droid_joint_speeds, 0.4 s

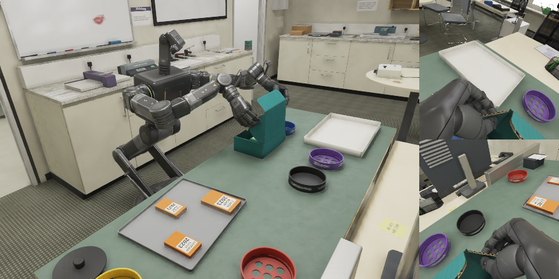R joints 101 19 -74 92 42 -93 140, 657 -27 192, 54 49 -68, 55 -82 -16, 0, tips 15 38 123, 21 52 123, 4 55 125, -13 59 122, -29 57 109. L joints 91 47 -60 102 45 -86 122, 654 229 193, 55 -48 -68, -54 -83 15, 0, tips 15 -39 123, 21 -52 124, 4 -56 125, -13 -59 122, -28 -60 109. Torso joints 170. Base. Camera 1223 -1036 654, -58 69 -43, 78 63 -3

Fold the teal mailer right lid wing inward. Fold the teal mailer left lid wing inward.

[0.01, -0.27, -0.02, -0.15, -0.08, -0.37, 0.45, 1.00, -0.002, -0.014, 0.005, -0.001, 0.002, 0.003, 0.000, -0.002, 0.000, 0.000, 0.003, 0.000, 0.001, 0.002, 0.000, 0.04, -0.22, -0.06, 0.04, -0.19, -0.45, 0.54, 1.00, -0.002, 0.016, 0.005, 0.000, 0.000, 0.000, 0.000, 0.000, 0.000, 0.000, 0.000, 0.000, 0.000, 0.000, 0.000, 0.001, 0.000, 0.000, 0.000]
